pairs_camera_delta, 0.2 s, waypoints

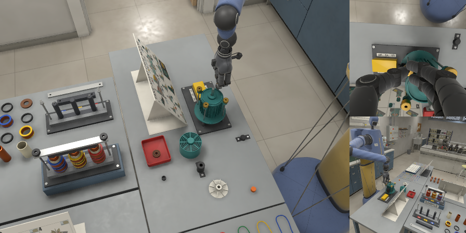R 204 -159 1500, 0 56 83, 26 80 -54, 0, tips 0 -10 175, 15 6 176, -15 13 179. Base. Camera 1357, 0 -56 -83

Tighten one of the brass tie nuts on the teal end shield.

position x=-2 y=+1 z=+0 rotation rx=+0.0 ry=+14.2 rz=+21.0 thumb thumb_x=+0 thumb_y=+7 thumb_z=-3 index index_x=+0 index_y=-4 index_z=-2 middle middle_x=+0 middle_y=-10 middle_z=-4 | base forward=+0 left=+0 turn_left=+0.0
